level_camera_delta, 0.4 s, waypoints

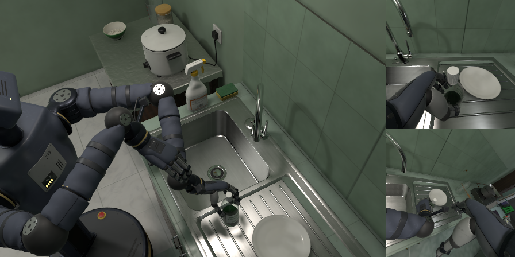R -142 839 554, 0 100 0, 94 0 -33, 96, tips 15 -12 123, 21 106 124, 4 106 125, -13 107 122, -28 104 102. L 30 1110 552, 38 80 -47, -78 0 -63, 52, tips 14 -15 124, 21 -82 125, 4 -82 125, -13 -75 121, -28 -77 109. Camera 1390, -7 77 64, 100 9 0

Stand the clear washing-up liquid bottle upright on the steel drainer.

R500500500 L500515501500500500485t502474494i499515498m500510498r500502499l500500500
